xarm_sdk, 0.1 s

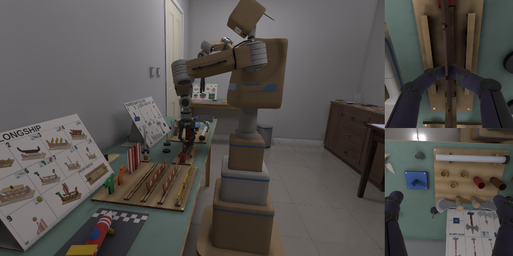R 307 -352 313, 0 0 -100, 0 100 0, 126, tips 0 -74 146, 0 74 147. L 324 100 50, -5 0 -100, 100 1 -5, 0, tips 0 6 145, 0 -6 146. Base. Camera 113 1166 423, 17 -95 -25, -98 -18 2
right.set_servo_cartesian([307.3, -352.4, 313.3, 180.0, 0.1, 179.9])
right.set_gripper_position(850)
right.move_thumb(0.0, -74.4, 146.1)
right.move_index(0.0, 73.7, 146.7)
left.set_servo_cartesian([324.4, 100.0, 49.6, -177.2, -0.1, 90.6])
left.set_gripper_position(0)
left.move_thumb(0.0, 6.3, 144.7)
left.move_index(0.0, -6.5, 146.1)
base.move(0.0, 0.0, 0.0)

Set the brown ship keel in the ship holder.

right.set_servo_cartesian([307.3, -352.4, 313.5, 180.0, 0.1, 179.9])
right.move_index(0.0, 73.6, 146.8)
left.set_servo_cartesian([324.0, 100.3, 44.3, -177.1, 0.0, 90.6])
left.set_gripper_position(1)
left.move_thumb(0.0, -14.2, 132.8)
left.move_index(0.0, 25.0, 125.8)
base.move(0.0, -0.2, 0.0)
